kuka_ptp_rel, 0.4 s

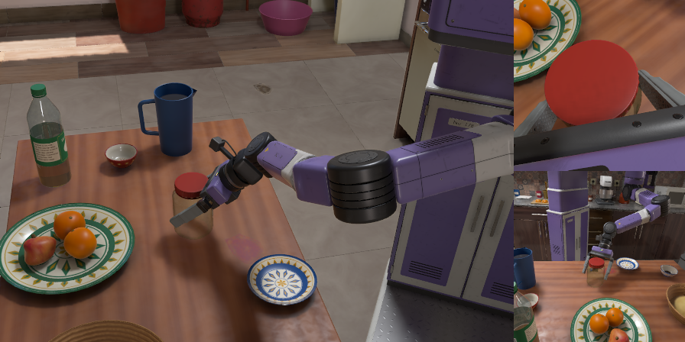R joints 43 88 113 96 145 49 98, 365 -703 66, 5 -72 -69, -100 -7 0, 110. Torso joints 349. Camera 1371 -189 964, -77 -26 -58, -34 94 3

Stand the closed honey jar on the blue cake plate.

PTP_REL {A1 -0.16, A2 0.09, A3 0.01, A4 0.11, A5 -0.07, A6 -0.12, A7 0.14}
GRIP(69.6)
